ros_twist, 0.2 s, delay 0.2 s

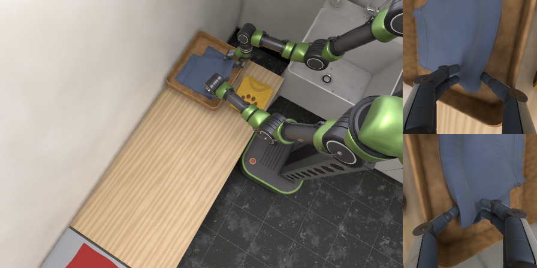R 573 -165 62, 43 21 -88, 90 -1 44, 37, tips 0 -28 146, 12 26 147, -12 26 147. L 576 34 63, 42 -22 -88, -90 1 -44, 36, tips 0 27 145, 12 -26 147, -12 -26 146. Base. Camera 347 544 1373, 12 -20 -97, -87 -50 0

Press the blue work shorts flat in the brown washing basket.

right_twist: {linear: {x: -0.046, y: 0.004, z: 0.036}, angular: {x: -0.02, y: -0.11, z: -0.05}}
right_gripper: {position: 0.036}
right_thumb: {thumb_x: 0.000, thumb_y: 0.000, thumb_z: 0.000}
right_index: {index_x: 0.000, index_y: 0.000, index_z: 0.000}
right_middle: {middle_x: 0.000, middle_y: 0.000, middle_z: 0.000}
left_twist: {linear: {x: -0.049, y: -0.003, z: 0.037}, angular: {x: 0.03, y: -0.04, z: 0.04}}
left_gripper: {position: 0.036}
left_thumb: {thumb_x: 0.000, thumb_y: 0.000, thumb_z: 0.000}
left_index: {index_x: 0.000, index_y: 0.000, index_z: 0.000}
left_middle: {middle_x: 0.000, middle_y: 0.000, middle_z: 0.000}
cmd_vel: {linear: {x: 0.000, y: 0.000}, angular: {z: 0.00}}
